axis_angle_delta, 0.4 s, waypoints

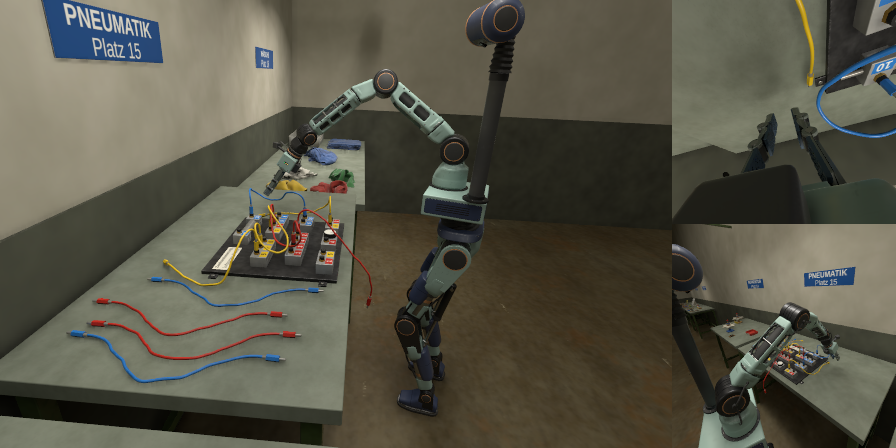R 720 221 983, 53 14 -83, -26 96 -1, 28. Base. Camera -96 1486 1445, 35 -86 -38, -92 -39 4

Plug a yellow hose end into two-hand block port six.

position: -1.2 3.8 -3.5; rotation: 0.72 -0.65 -0.25 0.1
